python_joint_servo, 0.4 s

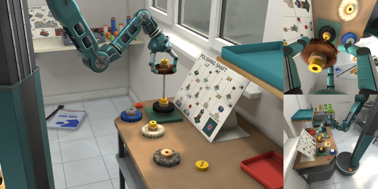R joints -44 20 110 -24 -94 -146, 425 279 253, 3 6 -100, -100 -4 -3, 88, tips 0 -66 152, 25 14 149, -53 31 152. Torso joints 775. Base. Camera 578 -1120 749, -15 90 -40, 99 16 0
arm.servo_j([-0.774, 0.349, 1.914, -0.424, -1.639, -2.556])
arm.gripper.move(0.088)
arm.move_thumb(0.000, -0.066, 0.152)
arm.move_index(0.025, 0.014, 0.149)
arm.move_middle(-0.053, 0.031, 0.152)
torso.move(0.775)
base.move(0.000, 0.000, 0.000)

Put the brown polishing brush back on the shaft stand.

arm.servo_j([-0.756, 0.229, 1.895, -0.393, -1.428, -2.462])
arm.gripper.move(0.072)
arm.move_thumb(0.000, -0.045, 0.152)
arm.move_middle(-0.024, 0.019, 0.149)
